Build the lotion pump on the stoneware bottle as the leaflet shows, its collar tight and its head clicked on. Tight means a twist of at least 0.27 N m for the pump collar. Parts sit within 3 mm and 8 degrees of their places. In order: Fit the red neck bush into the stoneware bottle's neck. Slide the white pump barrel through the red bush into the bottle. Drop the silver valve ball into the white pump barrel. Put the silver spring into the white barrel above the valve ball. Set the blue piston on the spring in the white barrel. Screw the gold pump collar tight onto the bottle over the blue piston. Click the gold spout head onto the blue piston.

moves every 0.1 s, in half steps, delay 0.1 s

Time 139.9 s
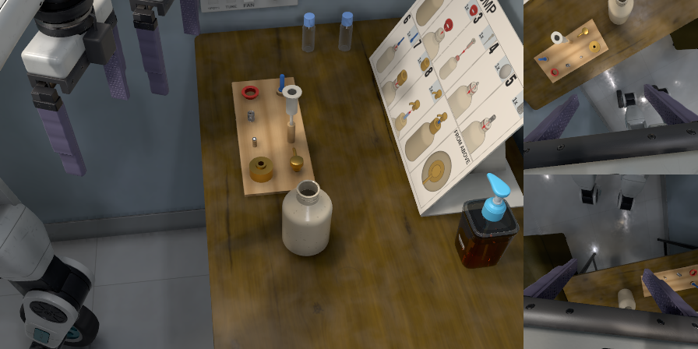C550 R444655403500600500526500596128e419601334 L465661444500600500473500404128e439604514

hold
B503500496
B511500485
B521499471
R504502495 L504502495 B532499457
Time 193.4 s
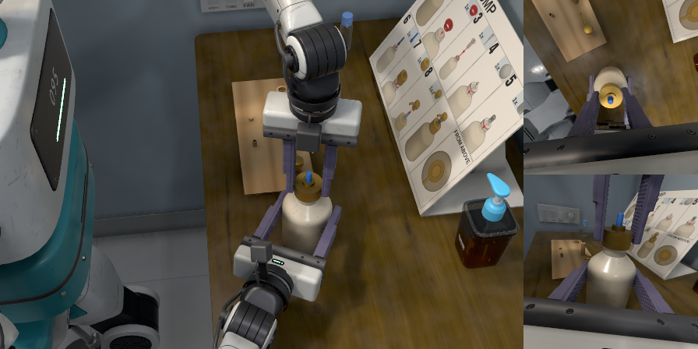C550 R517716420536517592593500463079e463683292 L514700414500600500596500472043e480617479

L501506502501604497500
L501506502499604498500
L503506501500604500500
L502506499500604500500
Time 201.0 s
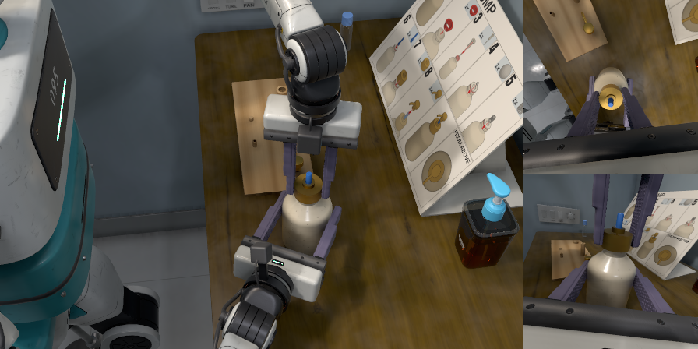C550 R517716420536517592593500463079e463683292 L514702414499600500597501474043e480618479

L501500497499610498500
L499500498499608498500
L499500498499608498500
L499500498500610500500e500500500
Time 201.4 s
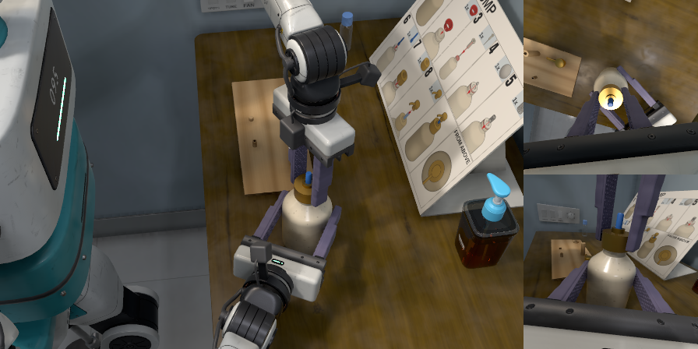C550 R516716420536517592593500463079e463683292 L514702414500600500547500412043e480619479

L499500498500610500500
L499500498500610500500
L499500498500610500500
L500500500500606500500
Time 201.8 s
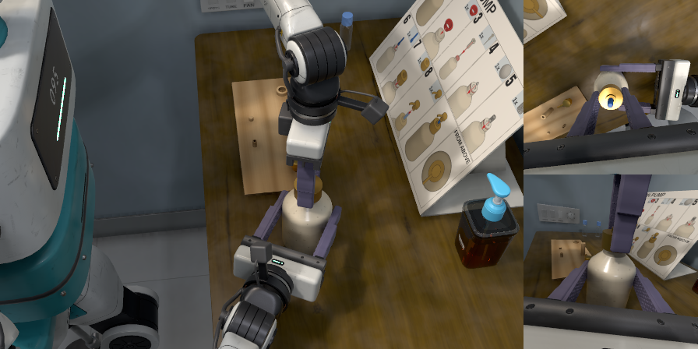C550 R517716420536517592593500463079e463682292 L514702414500600501467501406043e480620479

L500500500498572501500
L500500500498528501500
L498500501500506500500
hold
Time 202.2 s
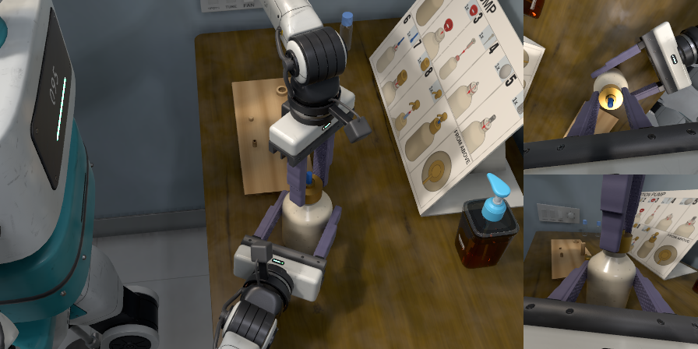C550 R517716420536517592593500463079e463682292 L514702414500600500431500428043e480621479

L500500500500500500511
hold
hold
hold
hold
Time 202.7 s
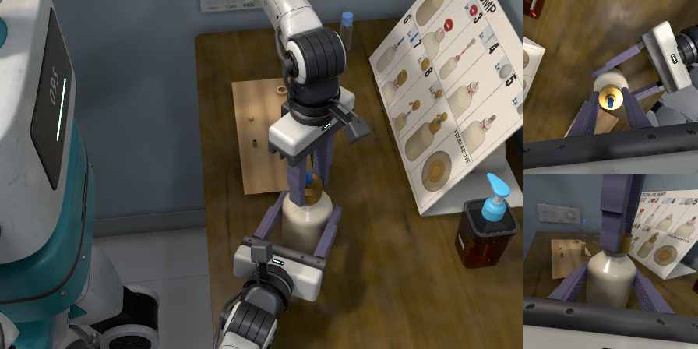C550 R517716420536517592593500463079e464682292 L514702414500600501430500428051e480621479

hold
L500500500500496500500
L500498500500464500500e497490504
L498498501498424501500
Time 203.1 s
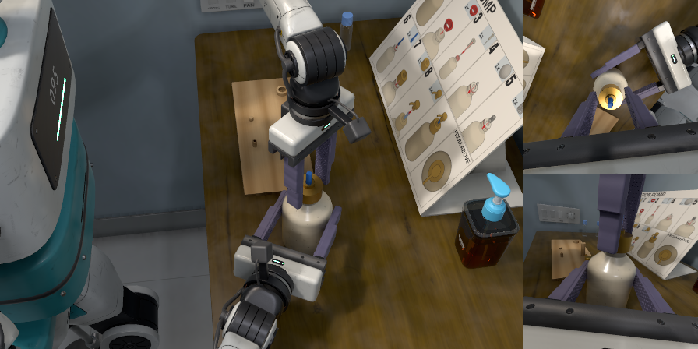C550 R517716420536517592593500463079e464682292 L514702414500600501431500427054e480621479

L498498501500404500500
L498498501500398500500
L500498500500396500500
L501498502500396500500e497490504
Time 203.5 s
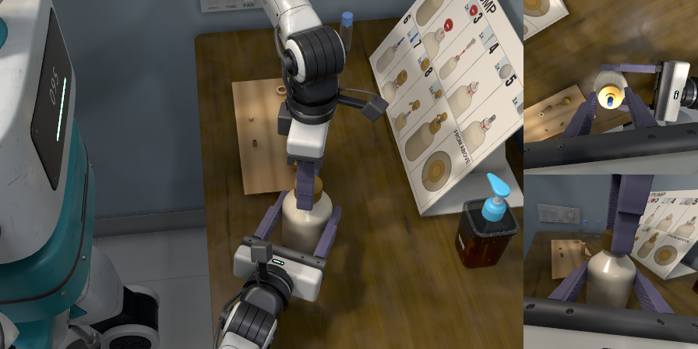C550 R517716420536517592593500463079e464682292 L514701414500600500490500401054e480620480

L500498500500398500500
L499498498500398500500
L500500500499396498500
L501500502499396498500
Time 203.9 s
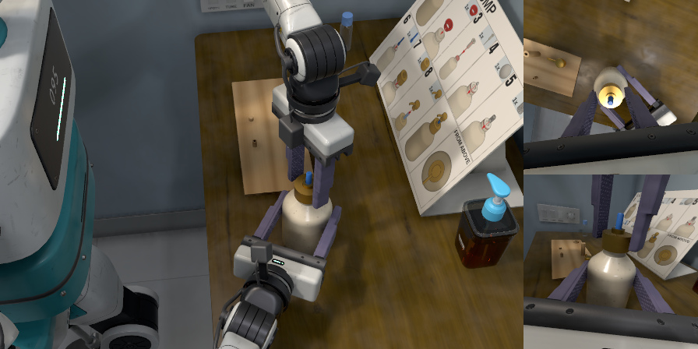C550 R517716420536517592593500463079e464682292 L514701414500600500562501422054e480618479

L500500500498396501500e498490501
L500500500498396501500
L500500500500398500500
L500500500500398500500
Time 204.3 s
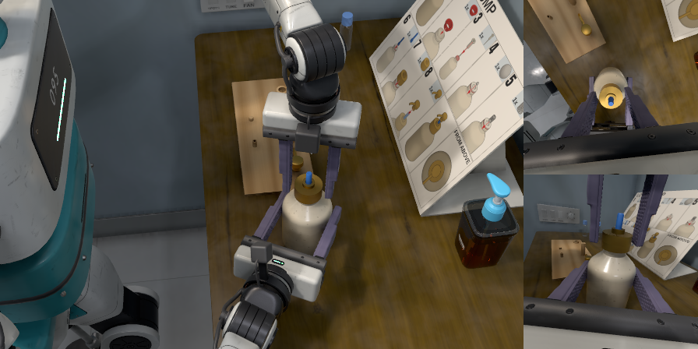C550 R517716420536517592593500463079e464683292 L514701414500600500599500489054e480617479

L500500500500398500500
L500500500500396500500
L500500500500396500500
L500500500500398500500e499488498
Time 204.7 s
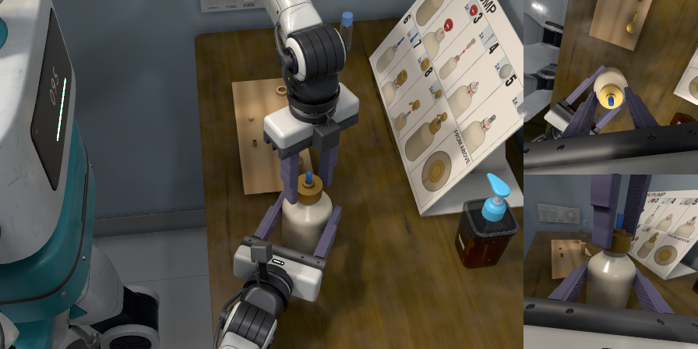C550 R517716420536517592593500463079e464683292 L514701414500600500579500562054e480616479

L500500500500398500500
L500500500500396500500
L500500500500396500500
L500500500500398500500
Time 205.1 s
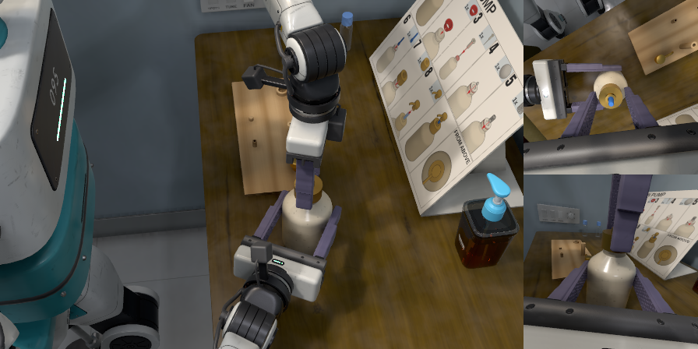C550 R517716420536517592593500463079e464683292 L514701414500600500513500599054e480615478

L500500500500398500500
L500500500499396498500e500486496
L500500500499396498500
L498500501500396500500
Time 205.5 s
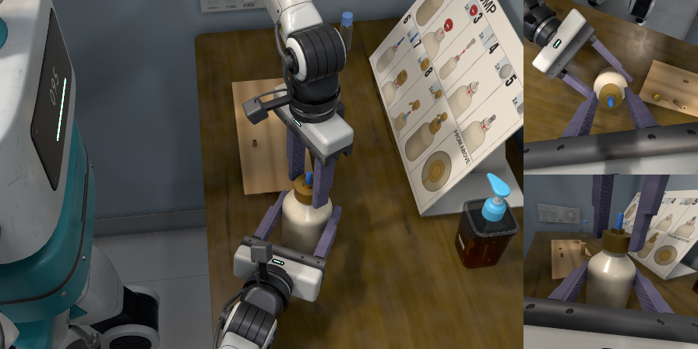C550 R517716420536517592593500463079e464682292 L514701414500600500439500580054e480613478

L500500500501398502500
L500500500500400500500
L500500500500432500500
L500500500500472500500
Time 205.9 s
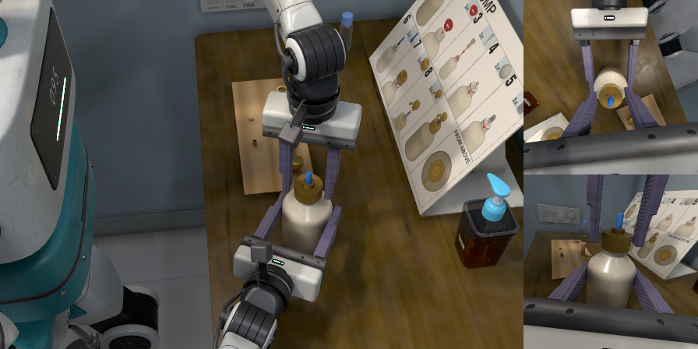C550 R517716420536517592593500463079e464682292 L514701414500600500401500515054e480611477

L500500500
L500500500500500500482
hold
hold
hold
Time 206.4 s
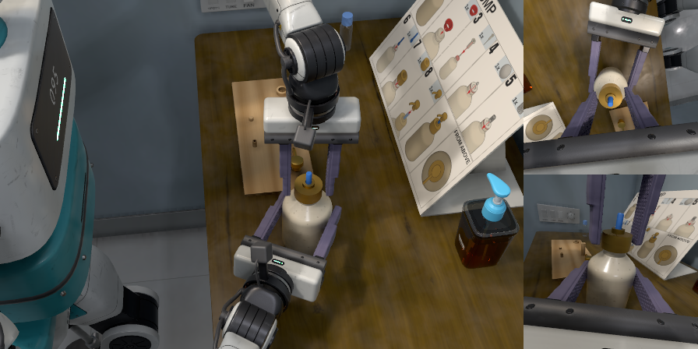C550 R517716420536517592593500463079e464682292 L514701414500600500400500502054e480611477

hold
hold
L498500501500504500500
L498500501500536500500
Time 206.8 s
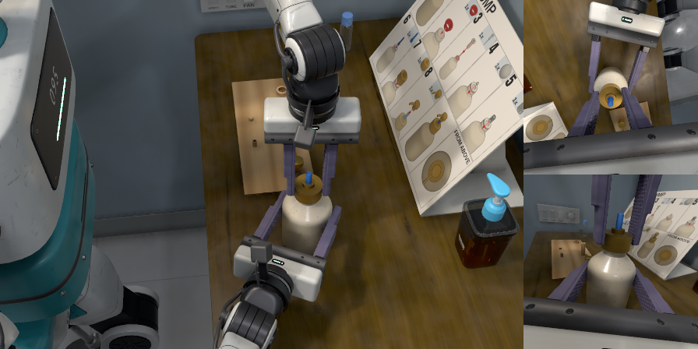C550 R516716420536517592593500463079e464682292 L514701414500600500400500503043e480611477

L498500501500576500500
L498502501500598500500e499504503
L500502500500604500500
L500502500503604501500
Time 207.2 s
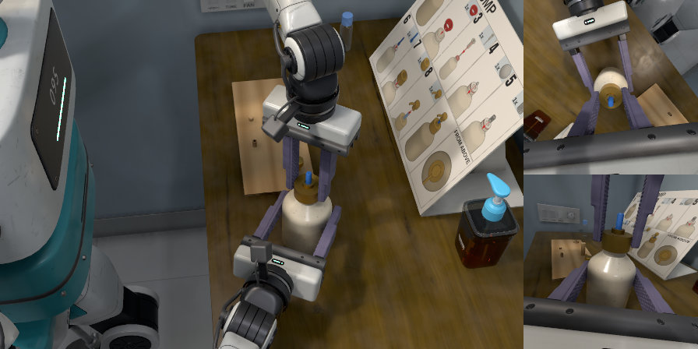C550 R516716420536517592593500463079e463683292 L514701414500600500417500556043e480612478

L500500500500602500500
L498500501500604500500
L498500501502604499500
R500500500 L500500500502604499500
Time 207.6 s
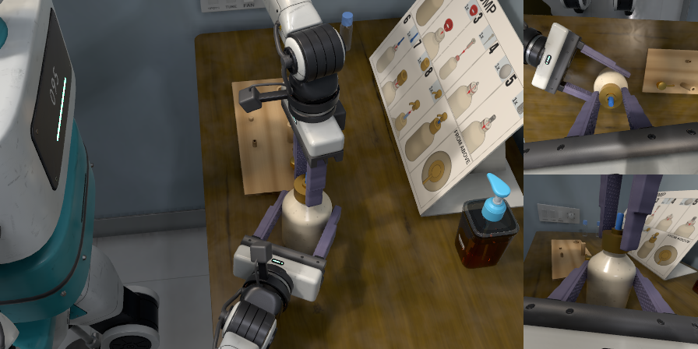C550 R516716420536517592593500463079e463683292 L514701414500600500481500598043e480614479

L500502500500604500500e500500500
L500502500500604500500
L500500500502604499500
L500500500502604499500
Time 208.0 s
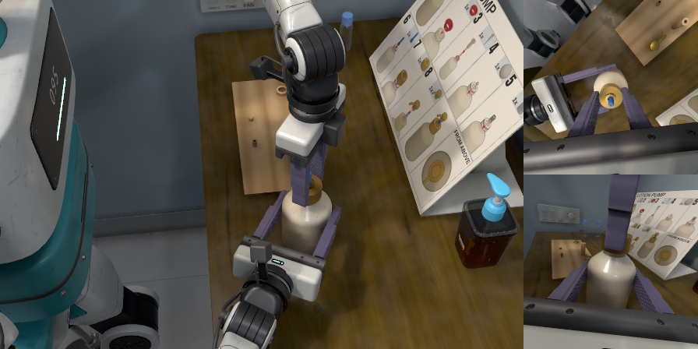C550 R516716420536517592593500463079e463683292 L514701414500600500556500583043e480615479

L500500500500604500500
L500500500500602500500
L500500500502602499500
L500500500502604499500
